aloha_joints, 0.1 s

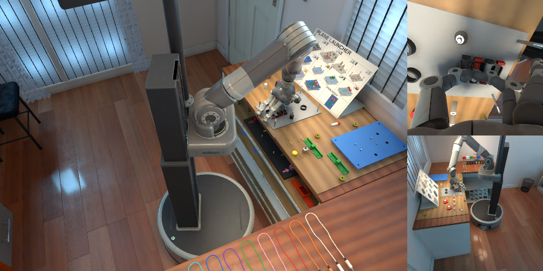R joints -3 46 43 116 -58 50 -150, 414 284 829, -8 -5 -100, -85 -52 9, 0, tips 0 -15 158, 30 118 162, 0 5 156, -30 117 164. Torso joints 758. Base. Camera 85 -848 1955, -5 65 -76, 100 1 -5
[-0.044, 0.797, 0.752, 2.021, -1.008, 0.875, -2.616, 0.00, 0.000, -0.015, 0.158, 0.030, 0.118, 0.162, 0.000, 0.005, 0.156, -0.030, 0.117, 0.164, 0.758, 0.000, 0.000, 0.000]

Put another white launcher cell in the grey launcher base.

[-0.018, 0.762, 0.779, 2.030, -0.983, 0.899, -2.641, 0.10, 0.000, -0.026, 0.159, 0.030, 0.122, 0.159, 0.000, 0.022, 0.160, -0.030, 0.125, 0.157, 0.757, 0.000, 0.000, 0.000]
